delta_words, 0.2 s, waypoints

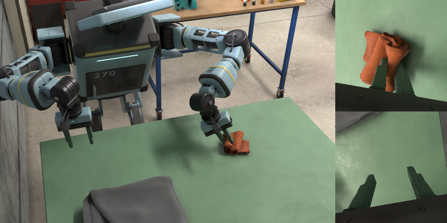R -292 917 1092, 11 99 1, -98 11 -15, 58. L 232 1061 1264, 52 85 -5, -85 52 6, 14. Base. Camera 1091, 0 59 81, 100 0 0

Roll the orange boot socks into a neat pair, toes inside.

R right 0 L left 3 up 2 tipaway 0 close 5 B500500500
